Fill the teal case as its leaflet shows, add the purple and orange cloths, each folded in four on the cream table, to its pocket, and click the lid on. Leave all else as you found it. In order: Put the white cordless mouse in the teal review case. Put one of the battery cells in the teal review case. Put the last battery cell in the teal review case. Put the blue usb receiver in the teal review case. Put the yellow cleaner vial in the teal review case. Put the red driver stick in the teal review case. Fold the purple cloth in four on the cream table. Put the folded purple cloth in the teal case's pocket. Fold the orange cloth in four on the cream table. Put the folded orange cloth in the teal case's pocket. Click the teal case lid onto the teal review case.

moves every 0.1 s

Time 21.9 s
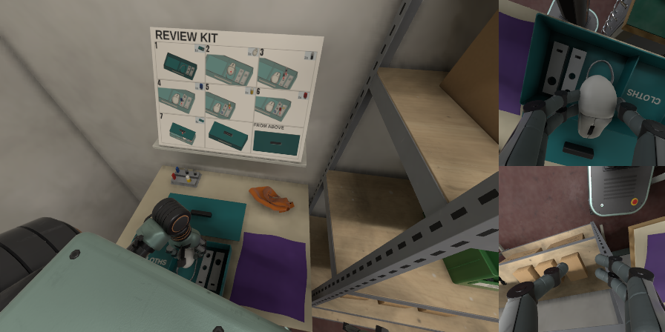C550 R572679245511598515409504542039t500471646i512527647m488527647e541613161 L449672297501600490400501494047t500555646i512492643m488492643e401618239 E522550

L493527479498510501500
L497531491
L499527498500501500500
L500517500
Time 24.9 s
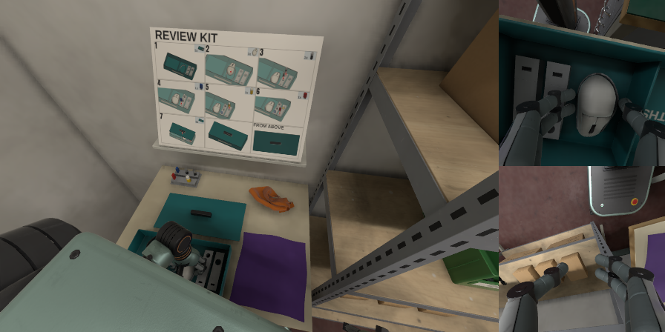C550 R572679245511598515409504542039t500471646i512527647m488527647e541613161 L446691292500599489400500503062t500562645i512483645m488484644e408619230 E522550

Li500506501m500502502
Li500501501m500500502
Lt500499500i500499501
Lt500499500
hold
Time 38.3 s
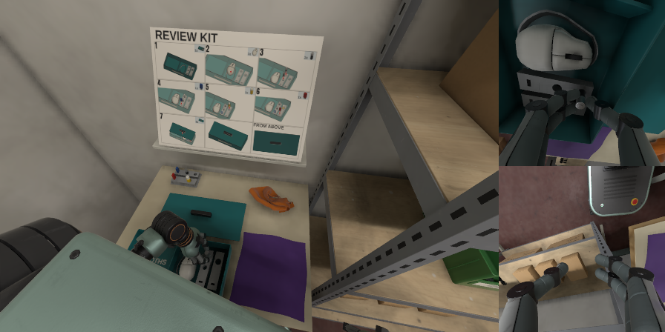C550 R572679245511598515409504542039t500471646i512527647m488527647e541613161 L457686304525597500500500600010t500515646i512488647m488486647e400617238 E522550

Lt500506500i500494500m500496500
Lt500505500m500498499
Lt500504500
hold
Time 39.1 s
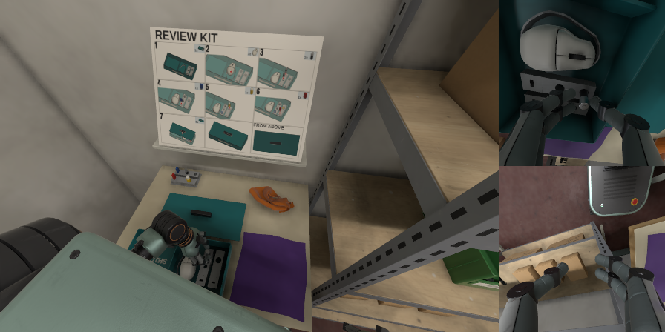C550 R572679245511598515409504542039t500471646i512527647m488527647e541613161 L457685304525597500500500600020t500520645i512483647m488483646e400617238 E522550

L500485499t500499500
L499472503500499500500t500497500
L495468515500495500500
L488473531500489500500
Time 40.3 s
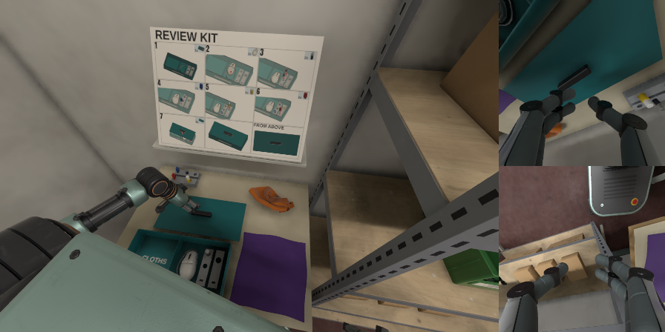C550 R572679244511598515409504542039t500471646i512527647m488527647e541613161 L440672347523594524435497576017t500518645i512483647m488483646e382602269 E522550

L481503548504473496500
L481502548504473497500
L481502549504473497500
L481503548503474497500
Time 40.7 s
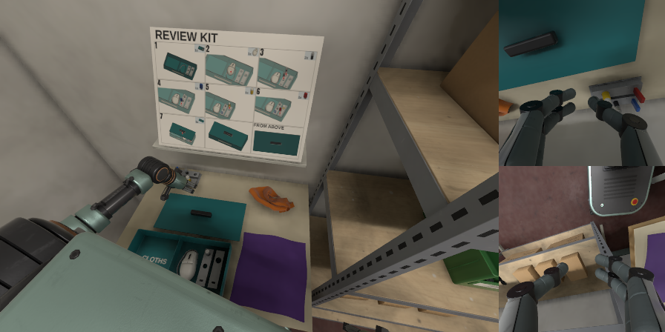C550 R572679244511598515409504542039t500471646i512527647m488527647e541613161 L431674370515592537409499541017t500518645i512483647m488483646e389608275 E522550

L481504547502477498500
L482506545501482499500
L483508544500488500500
L484510542498494501500
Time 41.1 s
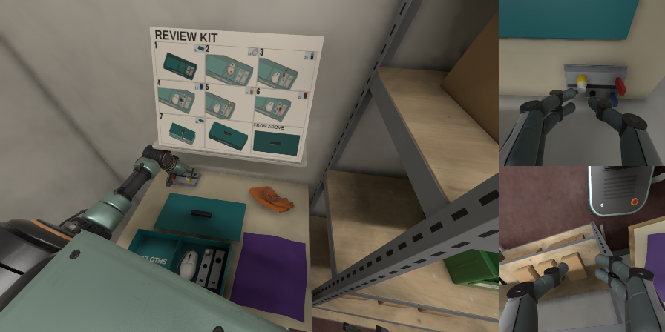C550 R572679244511598515409504542039t500471646i512527647m488527647e541613161 L424676387508591540402500520017t500518645i512483647m488483646e401613287 E522550

L486510536498497501500
L489509529498499501500
L493506518498500501500
L497502508
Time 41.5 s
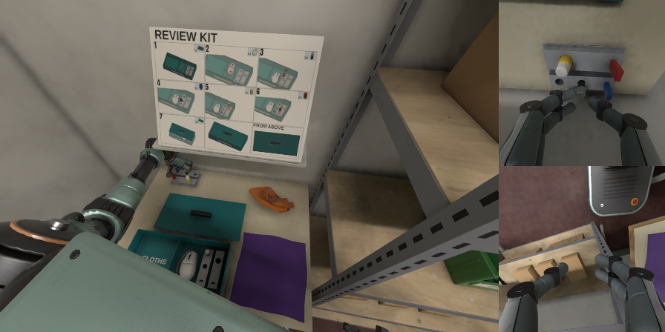C550 R572679244511598515409504542039t500471646i512527647m488527647e541613161 L419681400507593536402500517017t500518645i512483647m488483646e411612299 E522550

hold
hold
L500498498
hold
hold
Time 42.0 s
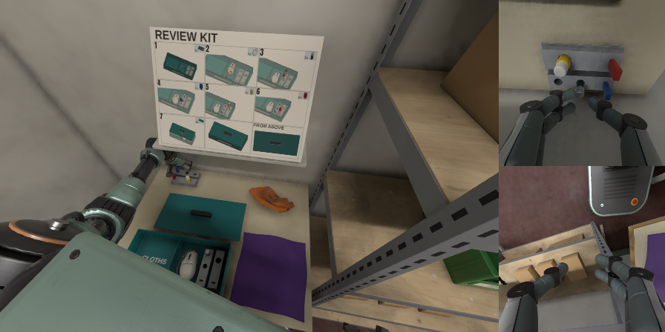C550 R572679244511598515409504542039t500471646i512527647m488527647e541613161 L419681400506593537402500517017t500518645i512483647m488483646e411612300 E522550

hold
hold
L500498497
hold
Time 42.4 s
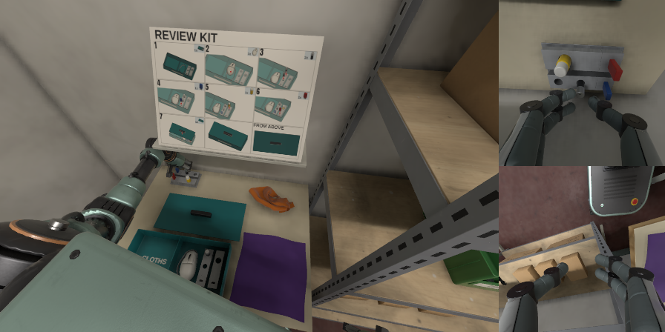C550 R572679244511598515409504542039t500471646i512527647m488527647e541613161 L419681399506593537402500517017t500518645i512483647m488483646e411612300 E522550

L500498498
hold
hold
L501506499t500501500m500499500
L501513499
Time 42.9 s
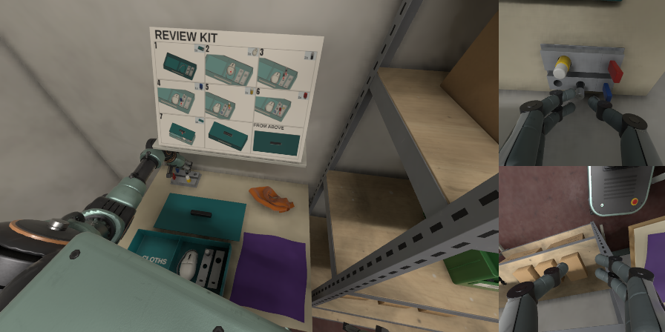C550 R572679244511598515409504542039t500471646i512527647m488527647e541613161 L419683399506593536402500517018t500518645i512483647m488483646e411612300 E522550

L501515498
L501512499
L501506499
hold
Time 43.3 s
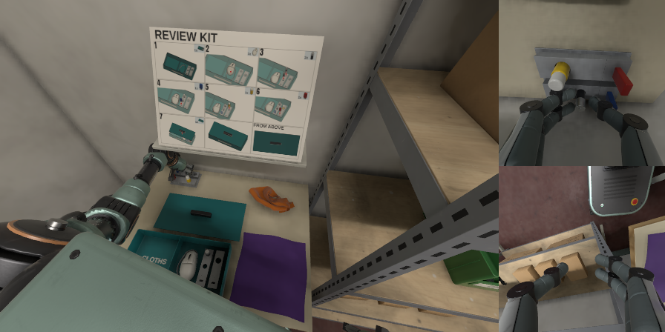C550 R572679244511598515409504542039t500471646i512527647m488527647e541613161 L419687399506593537402500517019t500519645i512483647m488482646e414612301 E522550

hold
Lt500496500i500505499m500504500
Li500506499m500505500
Lt500496500i500506500
Lt500496500i500505500m500505500
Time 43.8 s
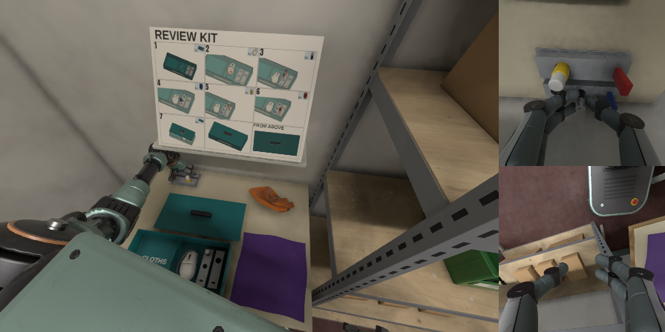C550 R572679244511598515409504542039t500471646i512527647m488527647e541613161 L419687399506593537402500517010t500514645i512489647m488487647e414613301 E522550

Lt500496500i500505500m500505500
Lt500496500i500505500m500505500
Lt500501500i500505500m500500499
Lt500497499i500501499m500503499
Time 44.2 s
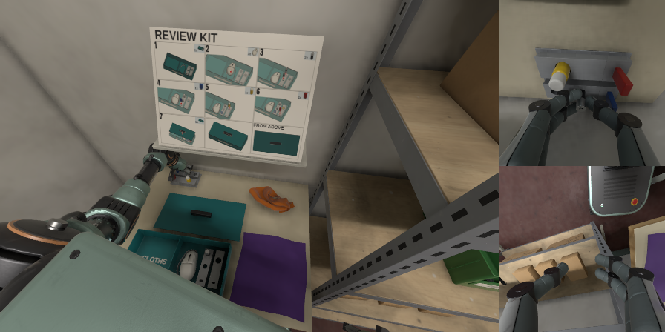C550 R572679244511598515409504542039t500471646i512527647m488527647e541613161 L419687399506593537402500517006t500514646i512492647m488489647e414613301 E522550

Lt500494497i500503498m500505498
Lt500494498i500501499m500504499
Li500502499
hold
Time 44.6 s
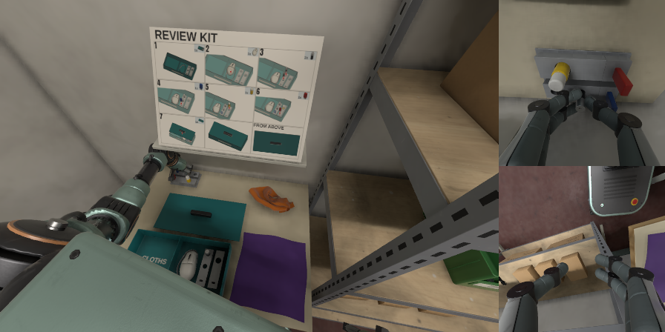C550 R572679244511598515409504542039t500471646i512527647m488527647e541613161 L419687399506593537402500517005t500512645i512492647m488489647e414613301 E522550

hold
L500490499
L500481499501500500500i500503499
L500473496506500499500m500505498
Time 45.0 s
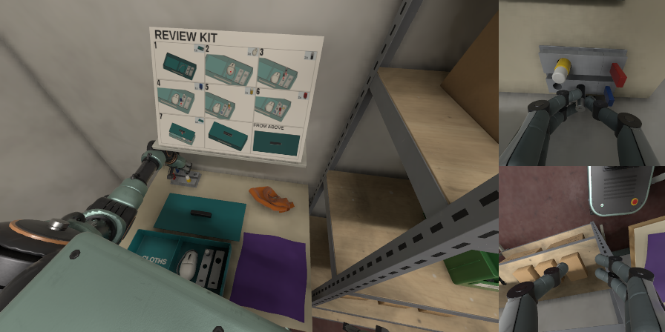C550 R572679244511598515409504542039t500471646i512527647m488527647e541613161 L419684399506593537402500517005t500512645i512492647m488489647e412612300 E522550

L502470490510501498500
L507471475511505499500
L513477462509511502500t500495498
L518486451504516505500m500505498
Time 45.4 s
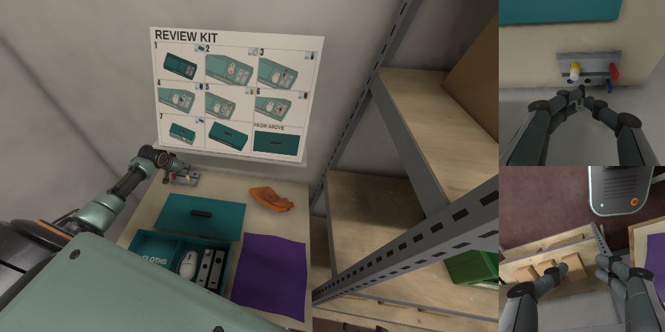C550 R572679244511598515409504542039t500471646i512527647m488527647e541613161 L422672388510587549404496527004t500512645i512492646m488489647e397611286 E522550

L520492448499518506500
L521495446496519507500
L521496446494520508500
L520496447493521508500
